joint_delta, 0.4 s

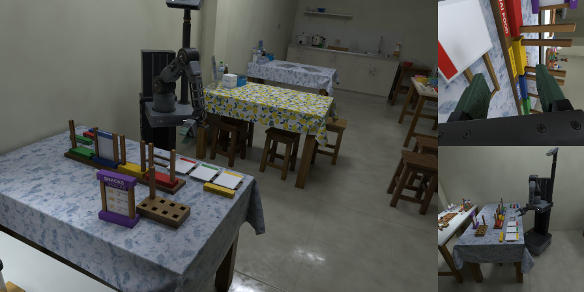R joints -24 41 124 -102 60 72, 505 23 145, 63 -65 -44, 31 -30 90, 61. Torso joints 553. Base. Camera 2018 -390 839, -84 35 -42, 34 94 8

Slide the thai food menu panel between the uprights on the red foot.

R424696381514646595500 B500500500
